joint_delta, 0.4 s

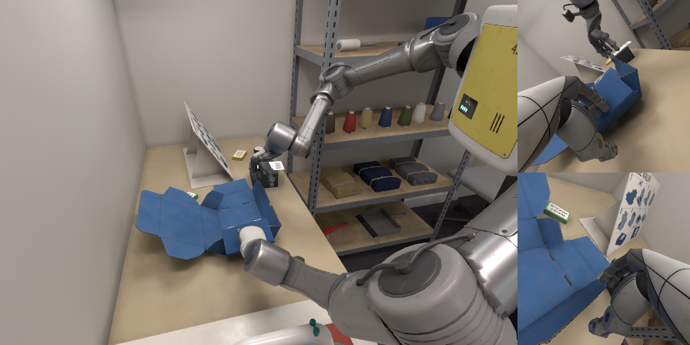R joints 49 49 -81 103 32 -89 119, 605 -287 127, -13 -3 -99, 68 -73 -7, 65, tips 12 10 134, 25 91 135, 6 91 135, -11 92 131. L joints 52 40 -96 83 25 7 32, 611 39 85, 15 -31 -94, -27 90 -34, 55, tips 13 -16 134, 25 -87 136, 6 -87 135, -11 -86 132. Torso joints 913. Base. Camera 543 615 700, 8 -86 -51, -100 -8 0

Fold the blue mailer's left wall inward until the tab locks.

R500500500500500500500501t500500500i500501500m500500500r500500500 L484482520481499507489500t500500500i500500500m500500500r500500500 B500500500
